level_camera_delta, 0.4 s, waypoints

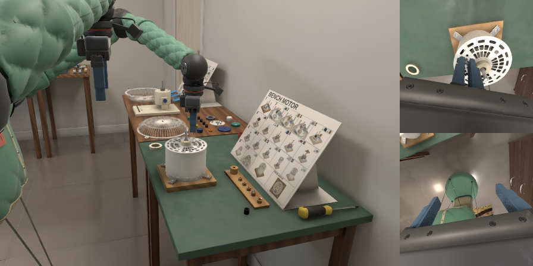R -224 171 733, 0 100 0, 22 0 -98, 110. L -14 370 1031, 0 100 0, -5 0 -100, 8. Camera 540, 1 35 94, 100 -3 0

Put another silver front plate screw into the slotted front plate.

R500500500500500500500 L500523499500500500492
